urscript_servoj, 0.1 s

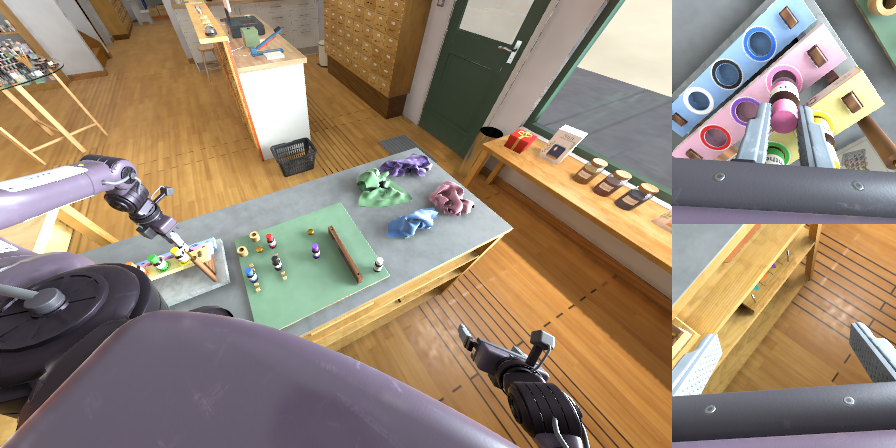R joints -46 19 7 135 -13 -49 28, 369 -259 193, 64 0 -77, 1 -100 0, 110. L joints 75 97 -104 73 -63 10 72, 269 674 185, 0 0 -100, 8 -100 0, 22. Torso joints 892. Base. Camera 120 34 796, 56 25 -79, 41 -91 0
servoj([-0.7952, 0.3272, 0.1220, 2.3616, -0.2249, -0.8505, 0.4816]) # right
rq_move(0) # right
servoj([1.3167, 1.6956, -1.8135, 1.2708, -1.0974, 0.1706, 1.2622]) # left
rq_move(205) # left
set_torso([0.892])
set_base([0.000, 0.000, 0.0000])

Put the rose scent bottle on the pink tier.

servoj([1.3146, 1.6924, -1.8157, 1.2693, -1.0930, 0.1718, 1.2646]) # left
rq_move(255) # left
set_base([0.000, 0.000, 0.0003])
